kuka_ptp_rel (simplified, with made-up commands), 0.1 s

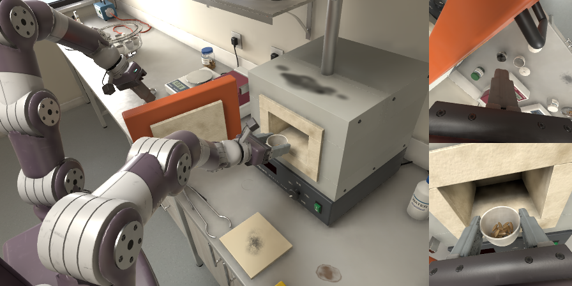R joints -38 26 65 46 63 -41 139, 613 81 260, 94 -1 -35, -1 -100 2, 59. L joints 46 16 -8 119 32 46 -35, 384 404 376, 40 -14 -90, -47 81 -34, 0. Torso joints 888. Camera 158 -414 848, 35 68 -64, 82 -55 -14

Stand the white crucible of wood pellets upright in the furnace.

R: PTP_REL {A1 1.14, A2 3.63, A3 -3.16, A4 -2.24, A5 0.72, A6 1.51, A7 -1.94}
R: GRIP(49.2)
L: PTP_REL {A1 0.04, A2 -0.05, A3 0.00, A4 0.05, A5 0.02, A6 0.01, A7 -0.05}
